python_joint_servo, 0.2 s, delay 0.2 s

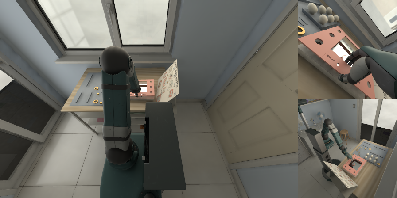R joints 93 30 125 -15 -4, 42 -509 832, -4 -5 -100, -1 -100 5, 40, tips 15 19 124, 21 74 126, 5 75 125. Torso joints 583. Base. Head -90 52. Camera -60 97 1528, 0 -62 -79, -100 0 0
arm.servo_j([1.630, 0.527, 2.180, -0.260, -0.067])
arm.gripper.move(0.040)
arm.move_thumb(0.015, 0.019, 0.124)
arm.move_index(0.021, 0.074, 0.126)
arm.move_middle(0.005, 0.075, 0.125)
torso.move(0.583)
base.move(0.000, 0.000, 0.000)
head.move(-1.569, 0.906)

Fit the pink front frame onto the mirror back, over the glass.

arm.servo_j([1.625, 0.525, 2.183, -0.268, -0.064])
arm.gripper.move(0.025)
arm.move_thumb(0.017, 0.043, 0.118)
arm.move_index(0.020, 0.058, 0.122)
arm.move_middle(0.005, 0.065, 0.122)
base.move(-0.020, 0.000, 0.010)
head.move(-1.567, 0.906)
